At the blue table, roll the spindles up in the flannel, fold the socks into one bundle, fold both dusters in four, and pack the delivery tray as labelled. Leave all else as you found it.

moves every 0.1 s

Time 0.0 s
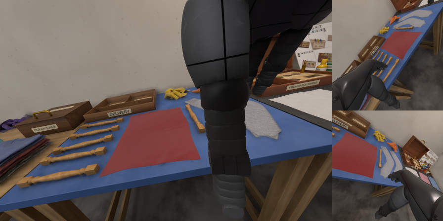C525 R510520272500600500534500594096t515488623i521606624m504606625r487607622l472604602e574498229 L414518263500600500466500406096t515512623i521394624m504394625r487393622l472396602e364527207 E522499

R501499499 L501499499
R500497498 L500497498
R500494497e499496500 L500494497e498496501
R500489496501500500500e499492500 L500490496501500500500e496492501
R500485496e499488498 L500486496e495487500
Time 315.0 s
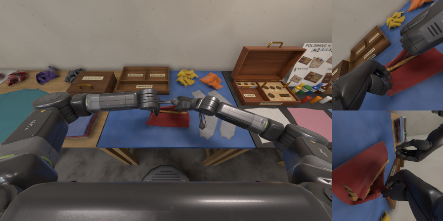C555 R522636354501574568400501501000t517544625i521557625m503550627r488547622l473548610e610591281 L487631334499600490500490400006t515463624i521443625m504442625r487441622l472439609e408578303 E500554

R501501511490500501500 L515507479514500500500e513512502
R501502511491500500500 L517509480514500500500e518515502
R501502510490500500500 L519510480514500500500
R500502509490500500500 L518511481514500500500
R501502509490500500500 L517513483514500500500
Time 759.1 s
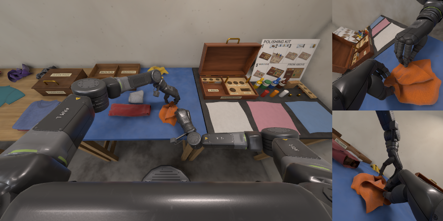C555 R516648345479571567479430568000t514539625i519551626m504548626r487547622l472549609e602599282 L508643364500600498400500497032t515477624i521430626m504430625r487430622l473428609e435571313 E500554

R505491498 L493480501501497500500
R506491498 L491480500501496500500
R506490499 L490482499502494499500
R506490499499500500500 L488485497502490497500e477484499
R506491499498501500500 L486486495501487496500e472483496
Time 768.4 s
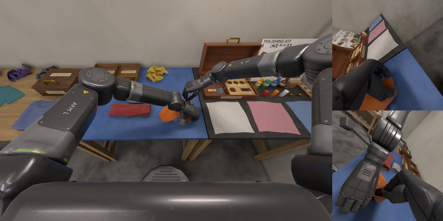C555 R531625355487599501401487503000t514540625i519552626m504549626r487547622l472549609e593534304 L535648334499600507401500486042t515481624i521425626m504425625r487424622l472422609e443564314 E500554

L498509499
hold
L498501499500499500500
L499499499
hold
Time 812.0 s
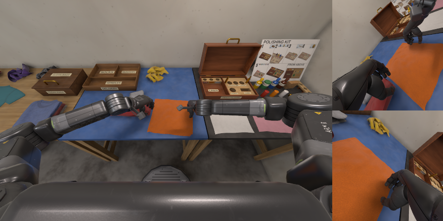C555 R537648347500600499500501600033t515523624i521571625m504571625r488571621l473574609e607570296 L475630339509599510446513417034t515477624i521429626m504429625r487429622l472427609e385587278 E500554

R500504499 L507500515496485504500
R500505499 L507500515496484504500
R500505499 L508502515496485504500
R500504499 L509505515496487503500e524504519
R500505499 L509509515496489502500
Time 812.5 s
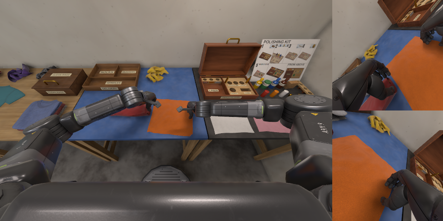C555 R537651346500600499500501600033t515523624i521571625m504571625r488571621l473574609e606572295 L479632348501600503470503405034t515477624i521429626m504428625r487429622l472427609e398592288 E500554

R500506499 L509511515496489501500
R499504499 L508510510497491501500
R499501499 L504505504
hold
hold
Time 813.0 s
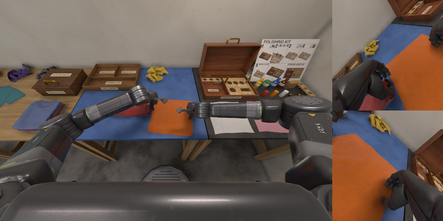C555 R537653346500600499500501600033t515523624i521571625m504571625r488571621l473574609e605573295 L481635352500600499480499402034t515477624i521429626m504428625r487429622l472427609e405594292 E500554

L499499499500500500500
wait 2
R500500499
hold
R502501499
R504501500
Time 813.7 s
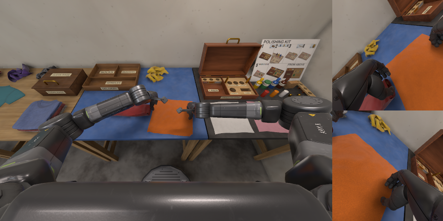C555 R538653347500600499500501600033t515523624i521571625m504571625r488571621l473574609e606573295 L481635352500600499480499402034t515477624i521429626m504429625r487429622l472427609e405594292 E500554

R507501501
R510501501
R512501501m499500500
R512501501
R511500501
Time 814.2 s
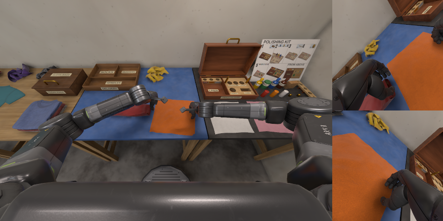C555 R542653348500600499499501600033t515523624i521571625m504571625r488571621l473574609e608572293 L481635352500600499480499402034t515477624i521429626m504428625r487429622l472427609e405594292 E500554

R510500501m500501501
R508501500t499499500
R506500500
hold
hold
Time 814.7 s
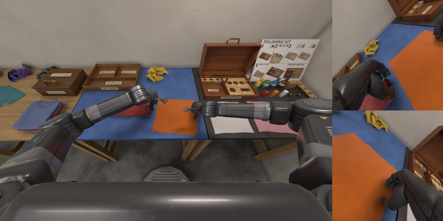C555 R545653348500600499499501600033t515522624i521571625m504570625r488571621l473574609e610572292 L481635352500600499480499402034t515477624i521429626m504429625r487429622l472427609e405594292 E500554

hold
L508506500
L515514500
Rm500502501 L517517500
L512516500
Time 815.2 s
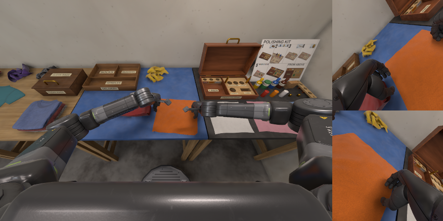C555 R545653348500600499500501600033t515522624i521571625m504570625r488571621l473574609e610572292 L486640352500600499480499402034t515477624i521429626m504429625r487429622l472427609e410596293 E500554

L508515500
L505516500
L503515500
L501514499
L501511499
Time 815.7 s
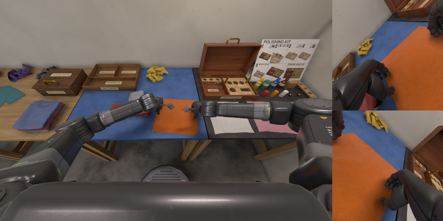C555 R545653348500600499500501600034t515522624i521571625m504570625r488571621l473574609e610571292 L489649353500600499480499402034t515477624i521429626m504429625r487429622l472427609e413600292 E500554

L500509499
Rm500503500 L500507499
L500506499
hold
Rt500501500 L499500499
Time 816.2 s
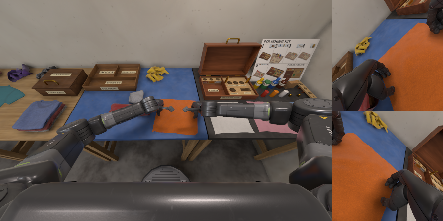C555 R545653348500600499500501600034t515522624i521571625m504572625r488571621l473574609e610572292 L489653353500600499480499402034t515477624i521429626m504429625r487429622l472427609e414602291 E500554

hold
Rm500501501
hold
Rt501500500
hold
Rm500501501 L499499500
hold
Rm500500501 L499499499
L499499499
hold
Rt499500500
R500501498
R500502498 L500501499
L500502499
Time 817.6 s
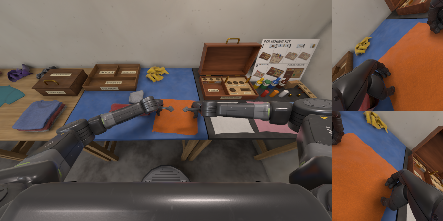C555 R545653348500600499500501600033t515523624i521571625m504571626r488571621l473574609e610572292 L488653353500600499480499402033t515477624i521430626m504429625r487429622l472427609e414602291 E500554

L499503499
hold
L499503498i500499500
hold
Lt499500500
Li500499500
Rt500505500i500495500m500495500r500496500l500495500 Lt500495500i500504500m500504500r500506500l500505500
R500503498
Rt500505500i500495500m500494500r500496500 Li500505500m500504500r500506500l500505500
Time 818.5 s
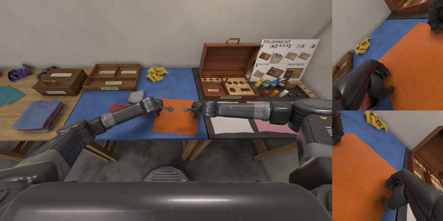C555 R545653349500600500500500600028t515525625i521568625m504568625r488568621l472570609e610572292 L488653353500600500480500402028t515474624i521431625m504432625r487433622l472430609e414602291 E500554

Rt500505500i500495500m500495500r500496500l500495500 Lt500496500i500505500m500504500r500506500l500505500
Rt500505500i500495500m500495500r500496500l500495500 Lt500496500i500505500m500504500r500506500l500505500
R500502499t500505500i500495500m500495500r500496500l500495500 Lt500496500i500505500m500504500r500506500l500505500
Rt500506500i500495500m500495500r500496500l500494500 L499504499t500496500i500505500m500504500r500506500l500505500
Rt500507500i500495500m500495500r500496500l500494500 Lt500496500i500506500m500504500r500506500l500505500
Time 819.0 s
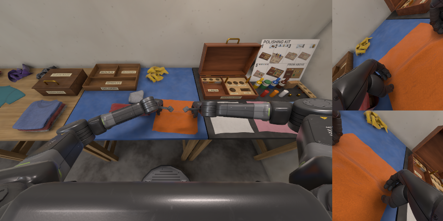C555 R545653348500600499500501600018t515529625i521561626m504562626r488563621l472563609e610572292 L489653353500600500480500402018t515470625i521437626m504437625r487441622l472437609e414602291 E500554

Rt500508500i500494500m500494500r500496500l500494500 L499503498t500495500i500506500m500504500r500506499l500505500
Rt501502499i500494500m500494500r500496500l500494500 Lt500494499i500502499m500505500r500506499l500505500
Ri500494500m500494500r500496500l500494500 Lt499494499m500505500r500506500l500505500
Ri500494500m500493500r500496500l500494500 Lt499494499m500505500r500505500l500505500
Ri500494499m500494499r500496500l501494500 Lt499499500i500501500m500505500r500504500l501505500
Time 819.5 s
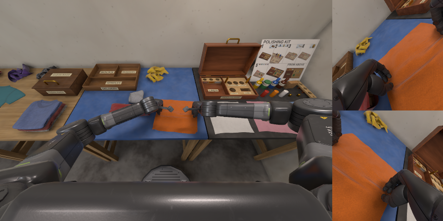C555 R545653348500600499500501600007t516531625i521553626m504554626r488556621l472553610e610572292 L489653353500600499480499402009t515465624i521439625m504443625r487450622l472445609e414602291 E500554

Ri500494499m500494500r500496500 Li500499500m500505500l501505500
Rt499503499i500498499m500499499r500494500 Lm500505500l501505500
R500503499t500510497i499495498m500498499r500493500 Lm500505500l500503500
Rt500518495i499492497m500497498 Lm500505500
Rt501523493i499491496m500495498 Lm500505500
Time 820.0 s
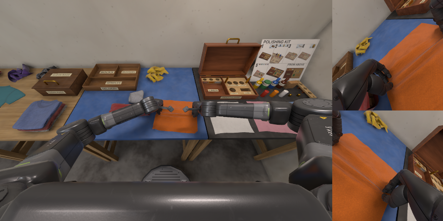C555 R545653349500600499500501600000t515532624i521547624m504549624r488548621l473549610e610572292 L489653353500600500480500402007t515465624i521438625m504449626r487453622l472451609e414602291 E500554

L499504499t500492498i500503499m500501499r500496500l500496500
R501502499i498489495 Lt501484495i499507498m500503498
Rm501496498 Lt502478492i499510497m501503497r500497500
L498503499
Rt503520493
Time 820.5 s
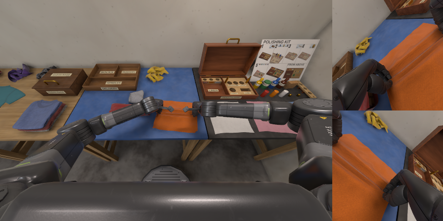C555 R545653348500600499499501600000t514535624i517550625m504548624r488547621l473549610e610572292 L489653353500600499480499402000t517459623i521443624m504450625r487449621l472447609e414602291 E500554

R501503499
hold
hold
hold
hold
hold
hold
hold
L499504499
hold
L499503499
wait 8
R502501499 L499501499
R502498499 L499499499
R502495500501500499500 L499495499500500500500m500506498
R501491500 L499491499
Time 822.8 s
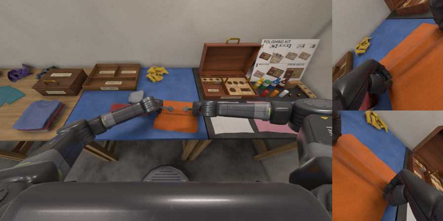C555 R545652348500600499500501600000t514536624i517550625m504548624r488547621l473549610e611571291 L489653352500600499480499402000t517458623i521443624m505449625r487449621l472447609e414602290 E500554

R500486500502499500500 L499486499501499500500
R499482500 L499482498502499500500i500506498l500501500
R500477500502499500500 L499477498502499500500r500501500
R499473501502498500500m500495498 L500474498502499500500
R499473501e505485499 L500473498502498500500
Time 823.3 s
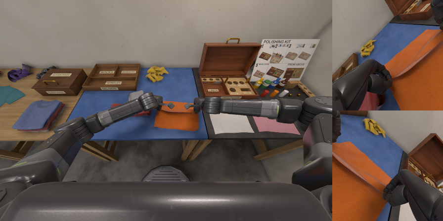C555 R545643349500600502497498600000t514536624i517550625m504548625r488547621l473549610e613567290 L488643352500600502481502402000t517457623i521443624m504449625r487450622l472448609e412600292 E500554

R500473502501498500500e504483500 L499474498
R500475501502498500500i502486495 L499475499501498499500
R500476501502498500500 L499476498502498499500
R499477501502499500500i503485494 L500477497503498500500e498492505
R499477501503498500500t504521492 L499477498
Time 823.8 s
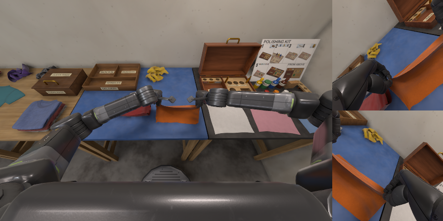C555 R546630350500600505495495600000t513535624i517550625m504547625r488547621l473549610e616560289 L488630351501600506485506401000t517457623i521443624m504449625r487450621l472448609e412596294 E500554

R499478501 L499478499502499500500
R500478501502498500500 L500478498502498499500
R499478501503498500500 L500478498503498499500
R499480501 L499480498502498500500
R499487501501499500500 L499487498501499500500
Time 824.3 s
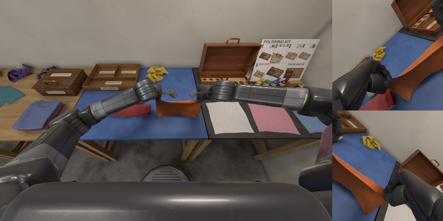C555 R545619351499600510491490599000t514535624i517549625m504547625r488547621l473549610e618556287 L488619351501600510488510401000t517457623i521443624m504449625r487450621l472448609e412593297 E500554

hold
R500499499
hold
hold
hold
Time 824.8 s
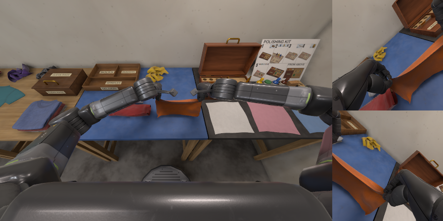C555 R546618351499599510491490599000t514535624i517549625m504547625r488547621l473549610e618556287 L488618351501600510488510401000t517457623i521443624m504449625r487450621l472448609e412592297 E500554

hold
hold
hold
hold
hold
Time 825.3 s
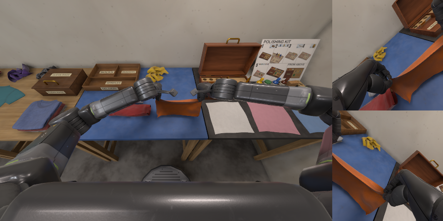C555 R546618351499599510491490599000t514535624i517549625m504547625r488547621l473549610e618556287 L488618351501600510488510401000t517457623i521443624m504449625r487450621l472448609e412592297 E500554

hold
hold
hold
hold
hold
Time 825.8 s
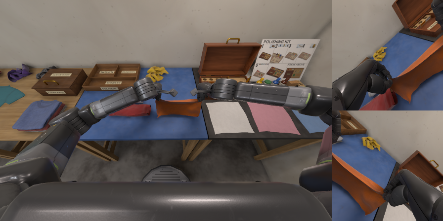C555 R546618351499599510491490599000t514535624i517549625m504547625r488547621l473549610e618556287 L488618351501600510488510401000t517457623i521443624m504449625r487450621l472448609e412592297 E500554

hold
hold
hold
hold
hold
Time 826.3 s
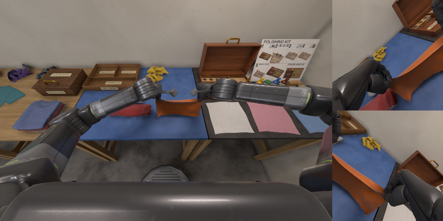C555 R546618351499599510491490599000t514535624i517549625m504547625r488547621l473549610e618556287 L488618351501600510488510401000t517457623i521443624m504449625r487450621l472448609e412592297 E500554

hold
R499498503 L499498503
R500497507 L498498508501500500500
R501497510 L498498510
R501497509501500500500 L498498509
